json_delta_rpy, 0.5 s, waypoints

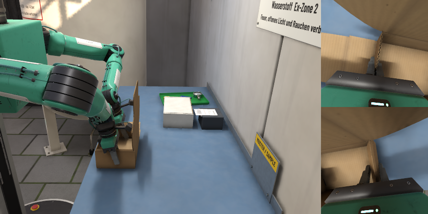R 471 -102 40, 21 6 -98, 0 -100 -6, 25. L 482 124 18, 37 0 -93, 0 -100 0, 3. Base. Camera 620 -969 647, 2 92 -40, 100 -2 2

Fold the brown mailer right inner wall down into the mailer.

{"right": {"position": {"x": 4.1, "y": -6.6, "z": -5.5}, "rotation": {"roll": -3.1, "pitch": -14.1, "yaw": -0.5}, "grip": 0.07}, "left": {"position": {"x": 0.4, "y": -1.3, "z": -4.7}, "rotation": {"roll": -0.4, "pitch": -0.1, "yaw": -0.2}, "grip": 0.00}}
